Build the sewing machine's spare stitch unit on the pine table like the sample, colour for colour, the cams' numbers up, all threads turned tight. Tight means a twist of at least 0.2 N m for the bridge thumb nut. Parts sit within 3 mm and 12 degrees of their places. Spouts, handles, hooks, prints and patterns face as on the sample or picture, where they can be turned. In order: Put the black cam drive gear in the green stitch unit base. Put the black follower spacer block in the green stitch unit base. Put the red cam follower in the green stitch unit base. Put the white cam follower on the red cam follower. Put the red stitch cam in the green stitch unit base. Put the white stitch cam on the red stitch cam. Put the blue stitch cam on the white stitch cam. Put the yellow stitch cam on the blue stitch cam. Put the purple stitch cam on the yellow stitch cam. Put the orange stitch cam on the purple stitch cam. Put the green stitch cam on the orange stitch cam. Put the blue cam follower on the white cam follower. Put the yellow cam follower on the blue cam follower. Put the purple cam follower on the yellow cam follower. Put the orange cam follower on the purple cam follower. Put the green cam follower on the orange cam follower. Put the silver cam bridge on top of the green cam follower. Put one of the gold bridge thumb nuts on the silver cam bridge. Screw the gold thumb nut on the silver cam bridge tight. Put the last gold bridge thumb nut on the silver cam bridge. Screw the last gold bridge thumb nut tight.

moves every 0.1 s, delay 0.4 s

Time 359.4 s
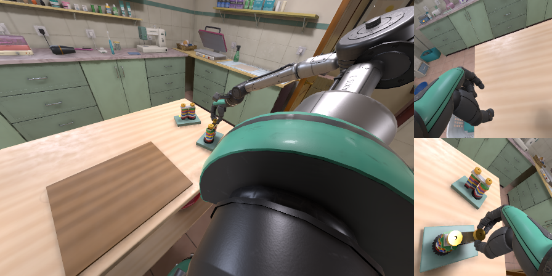C539 R518594401501600499453501588020t515529624i524565626m506563625r490541557l478541552e572502321 L354574219512597523588500453031t515485624i515421625m506456574r490460566l479461560e420541128 E439536

R499500500499472500500t500497500i500502500m500503500
R499500500499468500500t500497500i500503500m500505500
R499500500500464500500m500503500
R499500501501458500500t500498500i500501500r500500502l500500502
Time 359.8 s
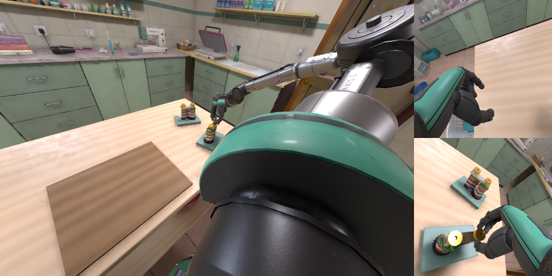C539 R518594401500600500446500584023t515528624i524568626m506565625r490540557l478540552e572501320 L354574219512597523588500453031t515485624i515421625m506456574r490460566l479461560e420541128 E439536

R499499501500452500500r500501505l501499505
R500499501500447500500r500500505l500500504
R500499501500445500500i500499499m500501500r500499503l500500502
R500500501500444500500r500500502l500500502
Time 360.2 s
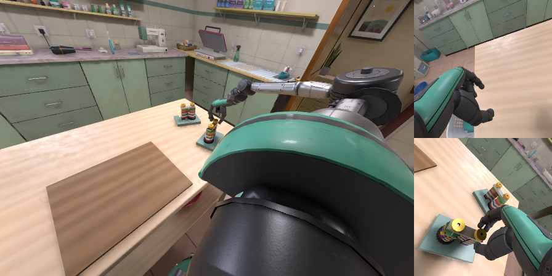C539 R518594401500600499413501549030t515525624i524571626m506569625r490540557l478540552e581520321 L354574219512597523588500453031t515485624i515421625m506456574r490460566l479461560e420541128 E439536

R500500500500443499500r500500502
R500500500500453499500t500505500i500496500m500495500r500501503l501500503
R500500499499474499500m500495500
R502501499500491499500t500505500i500496500m500495500
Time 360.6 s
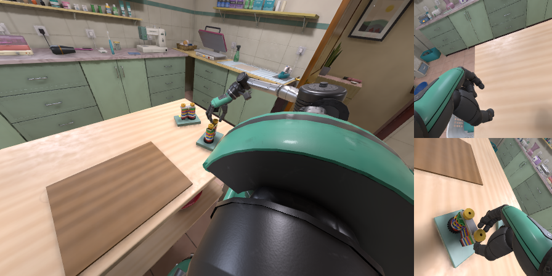C539 R518594401500600500403499474031t515524624i524570625m506569625r491540562l478540556e572533332 L354574219512597523588500453031t515485624i515421625m506456574r490460566l479461560e420541128 E439536

Rt501502500i499500500m500500499
Rt501508498i499497499m500498499r499500499l500500499
R500500500t502515495i499493498m500494497r499500497l500500497
Rt502518494i499492498m500492497
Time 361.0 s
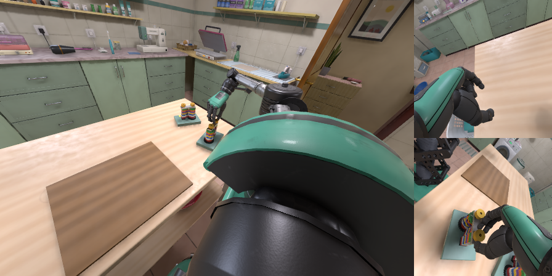C539 R518594401499600499431499428024t515527625i524566625m506565625r491540565l479539559e554538343 L354574219512597523588500453031t515485624i515421625m506456574r490460566l479461560e420541128 E439536

R500500500500511500500t501511497i499495499m500495498r500500497
R500500500500533500500t500511497i499494498m500494498r500500497l501501498
R501500500500550499500l501501498
R501500499500556500500t500512496i499493498r500500497l501501498
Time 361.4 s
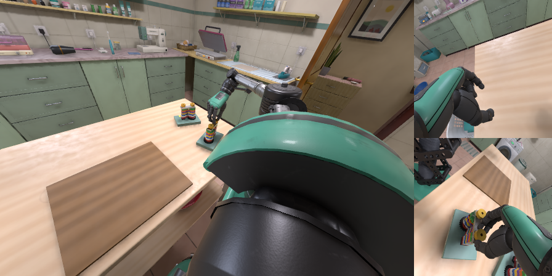C539 R518594401500600500431499427020t515530624i524565625m506565624r490540564l479540557e553539343 L354574219512597523588500453031t515485624i515421625m506456574r490460566l479461560e420541128 E439536

R501500500501557501500t501514496i499492498m500493498l500500498
R500500500501556501500t502516495m499492498r500501497l500500498
R500500500501552500500t503517495i498492498m499491497l500500498e523474471
R500500500500546500500r500501498l500501498
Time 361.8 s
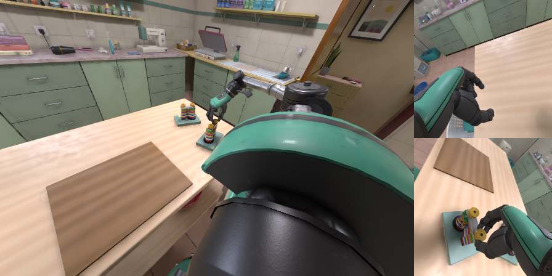C539 R518594401501600499404501471019t514530624i524565625m506564624r490540561l479540555e565534337 L354574219512597523588500453031t515485624i515421625m506456574r490460566l479461560e420541128 E439536

R501500501500541501500m500492497r500501498
R501500501501536500500
R501500501501531500500
R501500501500527500500t501515495i499492498m500493498r500502499
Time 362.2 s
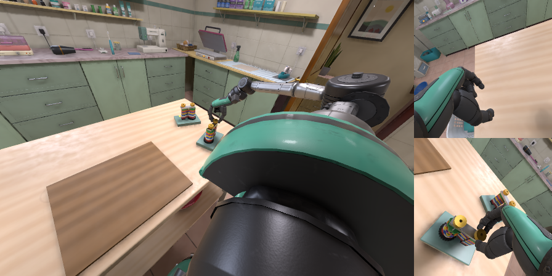C539 R518594401501600499412501547019t514530624i524564625m506564625r490541558l479541552e580524324 L354574219512597523588500453031t515485624i515421625m506456574r490460566l479461560e420541128 E439536

R500500501500521501500t500509498i499495499m500496499r500501500e466462505
R500500501500511501500t500501500i500499500m500499500r500499500
R501500501500499500500t500499500i500501500m500501500
R502501501500487500500t501499500i500502500m500502500r500499500
